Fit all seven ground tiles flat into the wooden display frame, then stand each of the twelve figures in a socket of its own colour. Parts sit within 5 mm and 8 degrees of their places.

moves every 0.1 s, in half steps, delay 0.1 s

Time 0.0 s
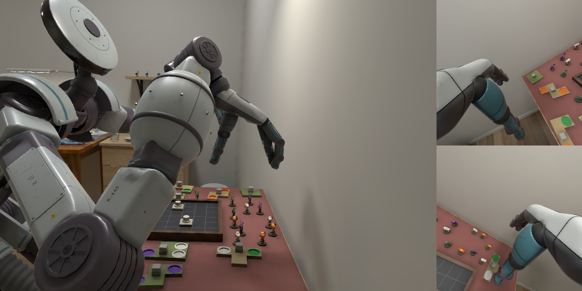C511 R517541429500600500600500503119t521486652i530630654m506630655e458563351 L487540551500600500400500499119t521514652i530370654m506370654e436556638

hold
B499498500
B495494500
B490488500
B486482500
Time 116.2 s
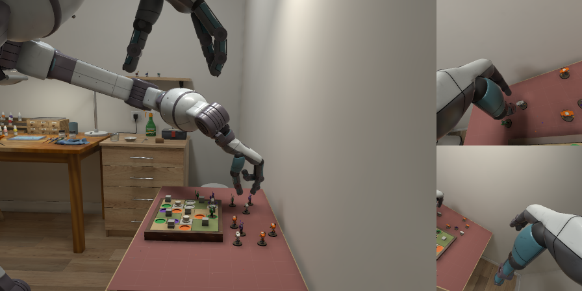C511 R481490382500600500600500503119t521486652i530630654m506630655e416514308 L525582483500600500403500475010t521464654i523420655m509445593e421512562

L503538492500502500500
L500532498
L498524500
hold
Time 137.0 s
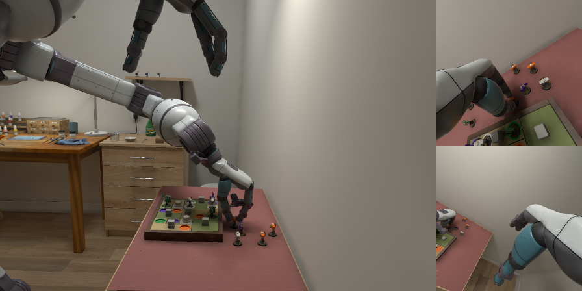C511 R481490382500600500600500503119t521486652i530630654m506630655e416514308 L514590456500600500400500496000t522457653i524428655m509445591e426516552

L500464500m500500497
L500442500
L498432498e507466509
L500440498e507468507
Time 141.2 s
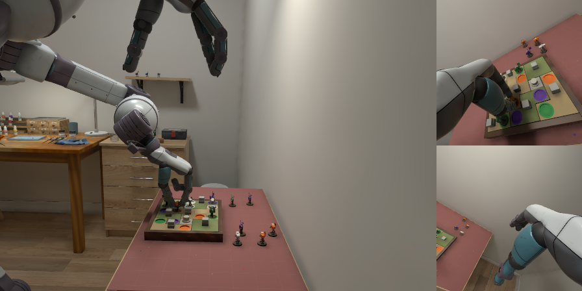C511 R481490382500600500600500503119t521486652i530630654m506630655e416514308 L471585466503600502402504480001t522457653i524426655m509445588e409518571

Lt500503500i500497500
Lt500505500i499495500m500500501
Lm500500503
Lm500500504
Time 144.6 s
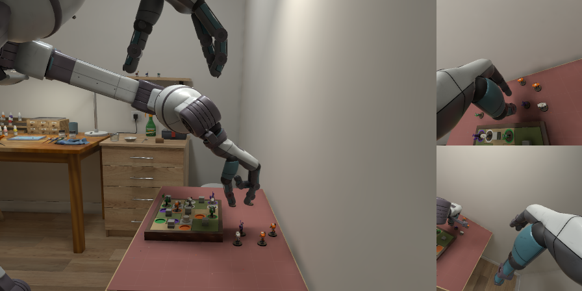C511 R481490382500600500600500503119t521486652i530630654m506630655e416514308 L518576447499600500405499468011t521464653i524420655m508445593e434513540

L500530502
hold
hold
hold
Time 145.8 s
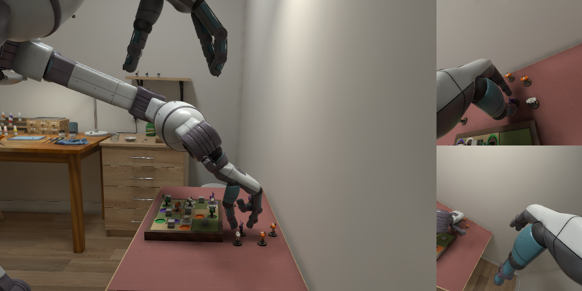C511 R481490382500600500600500503119t521486652i530630654m506630655e416514308 L519590444500600500403500477011t521464653i524420655m508445593e432519538

L500500500
Lt500497500i500504500
Lt500494500i500507500
hold
Lt500495500i501507500
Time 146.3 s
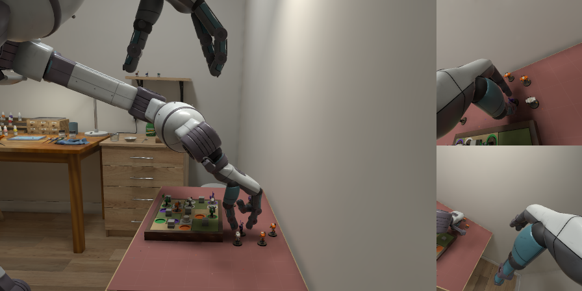C511 R481490382500600500600500503119t521486652i530630654m506630655e416514308 L519590444500600500403500477005t521461653i524425656m508445593e432519538

Lt500495500i501507500
Lt500495500i501507500
Lt500495500i501506500
Lt500497499i501505498m501500499
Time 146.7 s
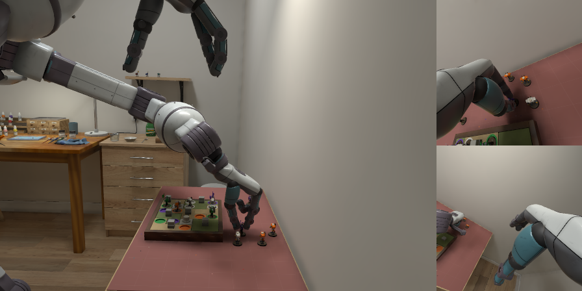C511 R481490382500600500600500503119t521486652i530630654m506630655e416514308 L519590444500600500403500477000t521457654i524431656m508445593e432519538

L500498500i501505498m501500497
L500484500i500503498m500501496
L500466500t501495498m500500496
L500442500
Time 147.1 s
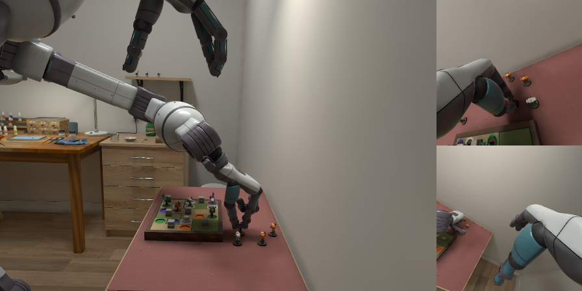C511 R481490382500600500600500503119t521486652i530630654m506630655e416514308 L519588444500600500403500477000t521459654i525435655m509446590e432518538

L498432500e511466509
L500442500i500499500m500500498
L500462498
L500484498
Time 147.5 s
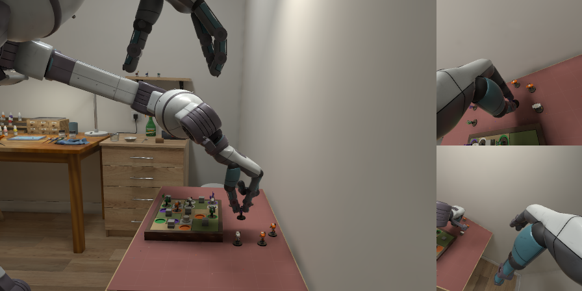C511 R481490382500600500600500503119t521486652i530630654m506630655e416514308 L519576445501600500403501477000t521460654i525435655m509445587e434513540

hold
hold
hold
L470486503502510504500
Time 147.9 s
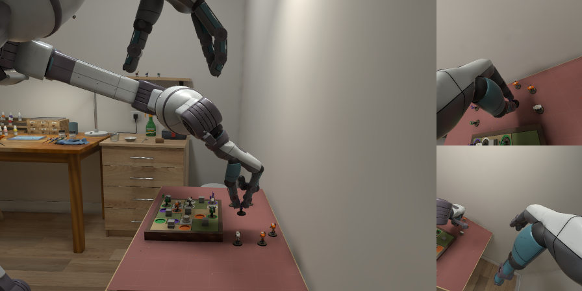C511 R481490382500600500600500503119t521486652i530630654m506630655e416514308 L519575444500600500403500477000t521460654i525435655m509445587e434512540

L439476506501522508500e486482543
L413474509501532510500e478478558
L400480510503536512500e474480560
L393490509505538515500e472482558
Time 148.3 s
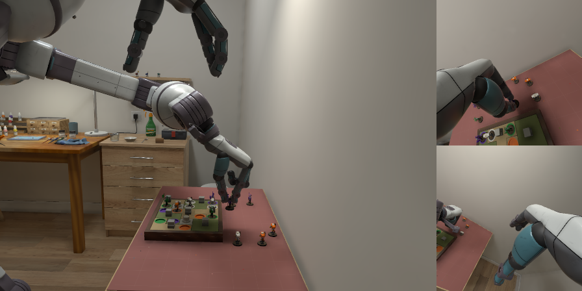C511 R481490382500600500600500503119t521486652i530630654m506630655e416514308 L506571445496600501400496493000t521460654i525435655m509445587e430509550

L393498509505538515500e471486553
L391506509505538515500e471492547
L395512508505538515500e474494542
L413524505505532513500
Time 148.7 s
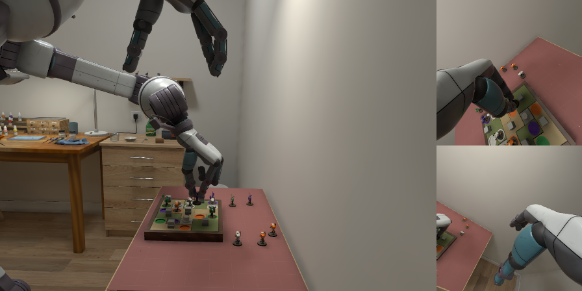C511 R481490382500600500600500503119t521486652i530630654m506630655e416514308 L483571447489599507403488519000t521460654i525435655m509445587e424507560

L435536506505522511500
L464544502503512506500
L488544501
L500536500
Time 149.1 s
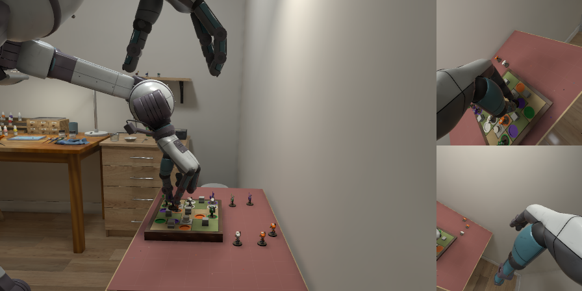C511 R481490382500600500600500503119t521486652i530630654m506630655e416514308 L472578448485598512407482532000t521460654i525435655m509445587e421510562

L500526502
L500514502
hold
hold
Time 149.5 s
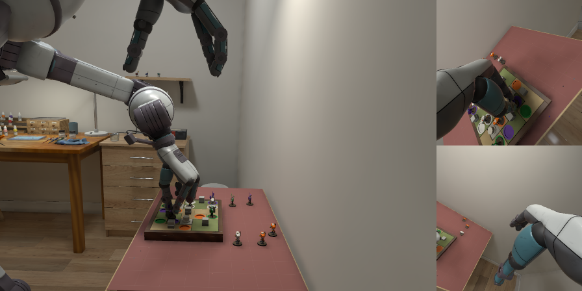C511 R481490382500600500600500503119t521486652i530630654m506630655e416514308 L472582448485598512407482532000t521460654i525435655m509445587e421512562

hold
L502504496498500500500
L505510494e502500498
L507514493498500500500
L509510491498500498500
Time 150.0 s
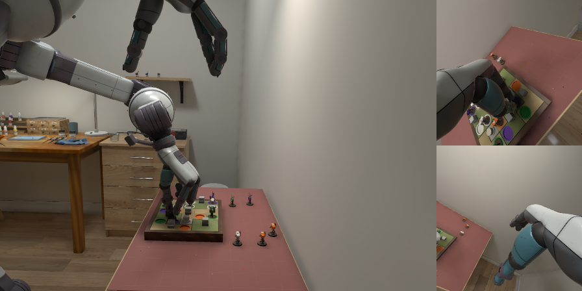C511 R481490382500600500600500503119t521486652i530630654m506630655e416514308 L473584447485598511407482532000t521460654i525435655m509445587e421512561

L504508496491500491500
L497504506483500484500
L489504513482500480500
L487504511482500482500t501495499i499498500
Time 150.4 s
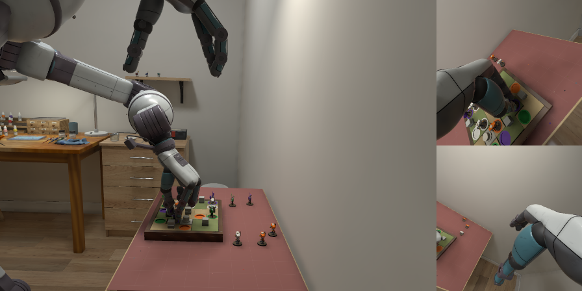C511 R481490382500600500600500503119t521486652i530630654m506630655e416514308 L473585447492600504406491533000t521460654i525436655m509445587e416515566

L491502507489500489500t500498500i500499500
Lt500501500
hold
Lt500501500i500498501
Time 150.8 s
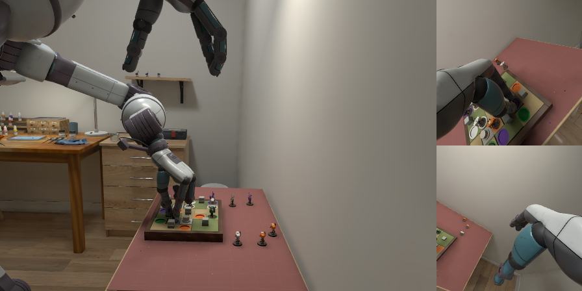C511 R481490382500600500600500503119t521486652i530630654m506630655e416514308 L472585448499600497406500533000t521462654i525437655m509445587e412517569

Li499496501
Lt500502500i499494502
Lt501505499i498485502m500500502
Lt501508499i498483500m500500504
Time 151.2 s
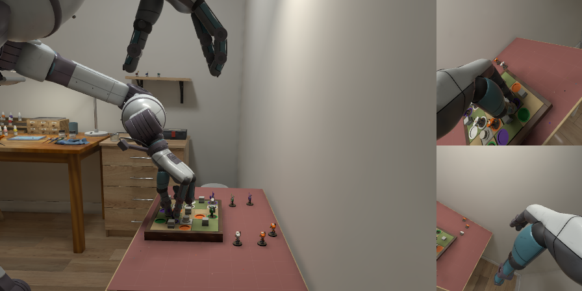C511 R481490382500600500600500503119t521486652i530630654m506630655e416514308 L472585448499600497406500533003t521463654i525433656m509445587e412517569

Lt501505499i498485500m500500505
Lt500501500i499496499m500500504
Lt500498500i500498499
Lt500497500
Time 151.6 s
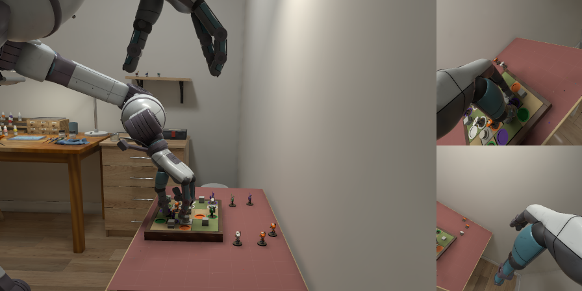C511 R481490382500600500600500503119t521486652i530630654m506630655e416514308 L472585448499600497406500533015t521469653i523421655m509446592e412517569

L502500500t500496500m500500501
hold
L500498500t500497500i499499501
L500492500t500498500
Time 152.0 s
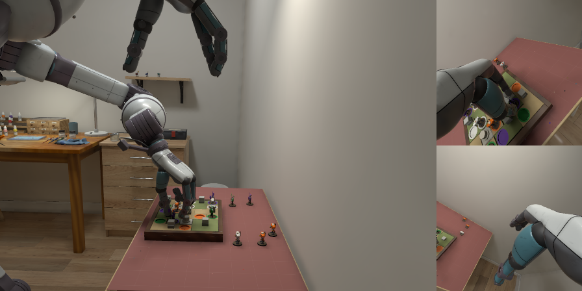C511 R481490382500600500600500503119t521486652i530630654m506630655e416514308 L472585448499600497406500533011t522465653i524421654m509446593e412517569

L500476500i499500501
L502460502e505476507
L505454511i500501500e503468514
L506456519
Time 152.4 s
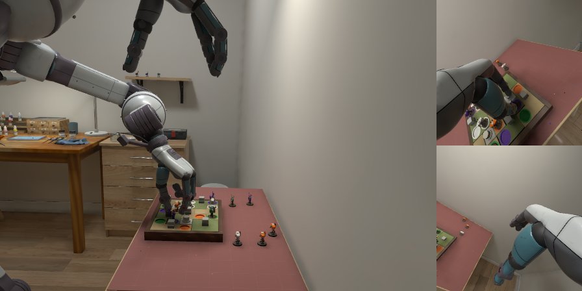C511 R481490382500600500600500503119t521486652i530630654m506630655e416514308 L473579448499600497406500533009t522463653i523421655m509446593e413513570

L504474517
hold
hold
hold
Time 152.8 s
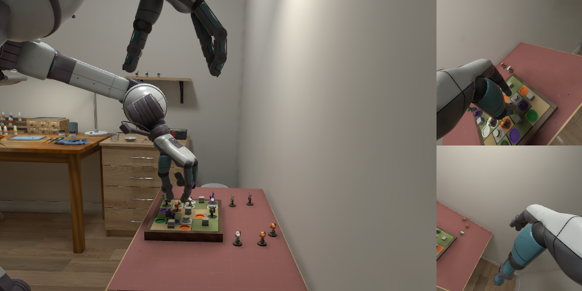C511 R481490382500600500600500503119t521486652i530630654m506630655e416514308 L473575451499600497406500533009t522463653i523421655m509446593e412511572

hold
hold
L525488488500490500500t500501500i500499500
L555478477500480500500
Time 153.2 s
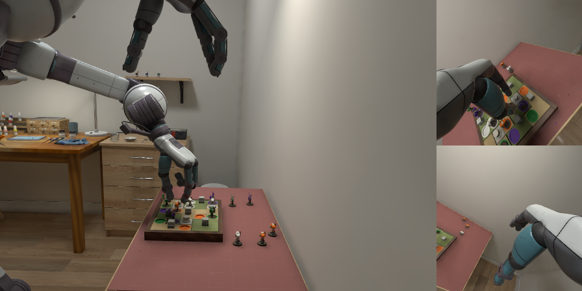C511 R481490382500600500600500503119t521486652i530630654m506630655e416514308 L475574450499600497405500531009t522463653i523421655m509446593e413511571

L580474466500474498500e552500439
L592482463502470498500e558500427
L597488459502466498500e559504417
L597494459502466498500e555506411
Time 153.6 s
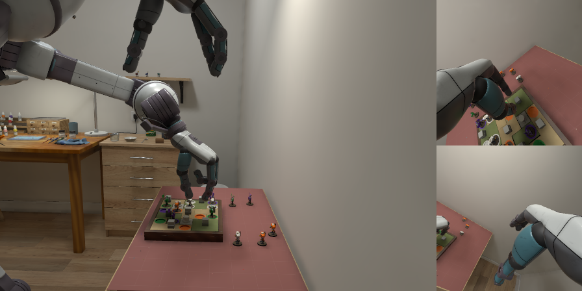C511 R481490382500600500600500503119t521486652i530630654m506630655e416514308 L493570443499600498401499511011t522464653i523420655m509446593e425511557

L595502459502466498500e551508409
L592510461502468498500e547510408
L576524467502472498500e536514419
L557534478502480498500
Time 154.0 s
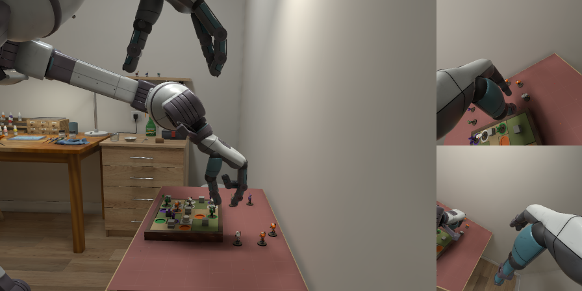C511 R481490382500600500600500503119t521486652i530630654m506630655e416514308 L511572436499600499401499489011t522464653i523420655m509446593e434513539

L531542489502488496500
L510542497
L498530500
hold
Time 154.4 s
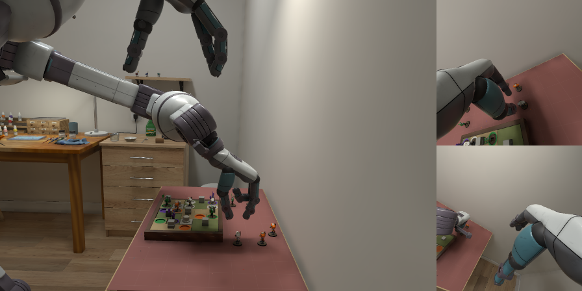C511 R481490382500600500600500503119t521486652i530630654m506630655e416514308 L515580434500600500401500483011t522464653i523420655m509446593e435517534

hold
hold
L503518490500502500500
L506534482500504500500
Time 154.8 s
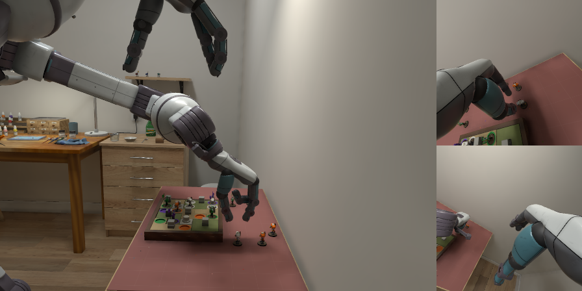C511 R481490382500600500600500503119t521486652i530630654m506630655e416514308 L515581434500600500401500484011t522464653i523420655m509446593e435518534

L504544484500504502500e500514482
L501538490e499510490
L500530498
L498526500
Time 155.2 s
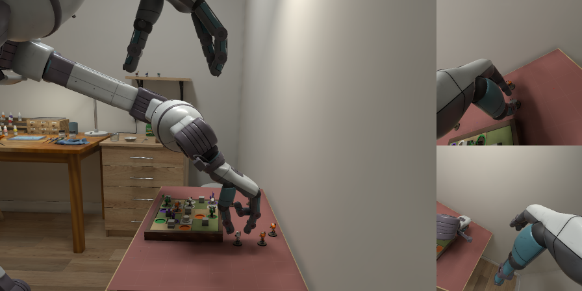C511 R481490382500600500600500503119t521486652i530630654m506630655e416514308 L515589431499600500401499486011t522464653i523420655m509446593e435521531

L502510502500500498500
L500504500
hold
Lt499498500i500503500
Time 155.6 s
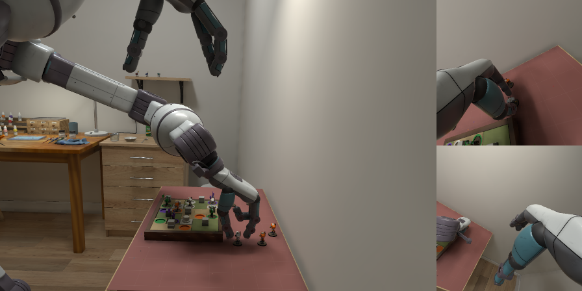C511 R481490382500600500600500503119t521486652i530630654m506630655e416514308 L515591431500600500401500486011t522464653i523420655m509446593e434522531

Lt500495500i501507500
Lt500495500
Lt500495500i501507500
Lt500495500i501507500
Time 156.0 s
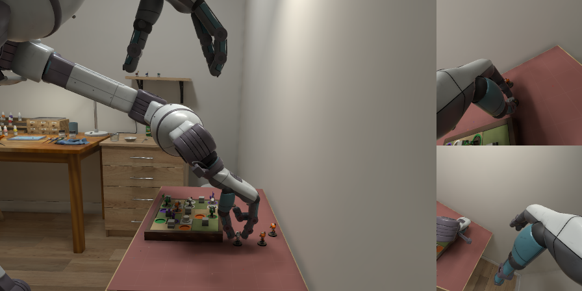C511 R481490382500600500600500503119t521486652i530630654m506630655e416514308 L515591431500600500401500486002t522459653i524427655m509446593e434522531

Lt500496500i501506500
Lt500499500i500503499
Lt500497499i500504498m500500498
L500498500m500500496
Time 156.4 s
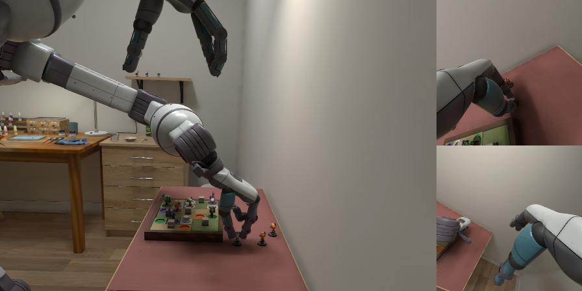C511 R481490382500600500600500503119t521486652i530630654m506630655e416514308 L515590431500600500401500486000t521459654i524430655m509446593e434522531

L500482500
L500462500m500500496
L502442500
L500434500e511466509
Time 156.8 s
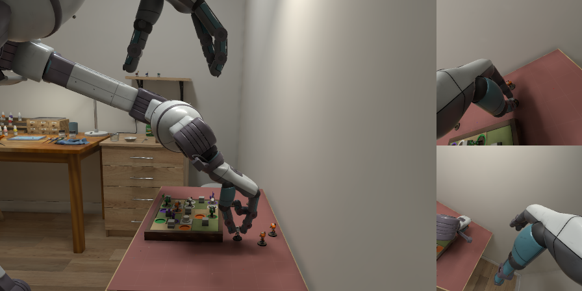C511 R481490382500600500600500503119t521486652i530630654m506630655e416514308 L515584431500600500401500486000t521458653i524430655m509445588e435519532

L500442500
L500462500
L500482500
hold
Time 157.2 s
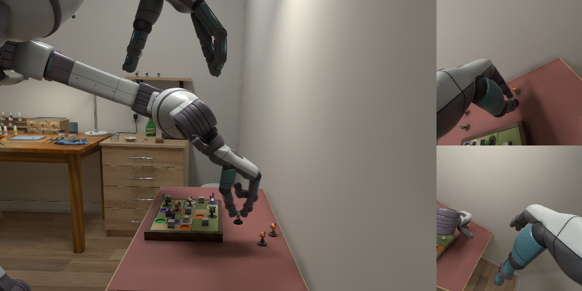C511 R481490382500600500600500503119t521486652i530630654m506630655e416514308 L515575431500600500401500486000t521458653i524430655m509445587e436515533

hold
hold
L484492522500510504500
L469484547501518506500
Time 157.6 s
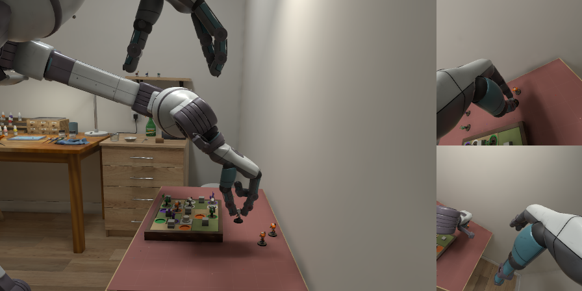C511 R481490382500600500600500503119t521486652i530630654m506630655e416514308 L514575432499600500401499488000t521458653i524430655m509445587e436514534

L457478572501524506500e469474587
L450482579501528508500e460470597
L447486585501530510500e454472598
L445490583503530512500e450476594
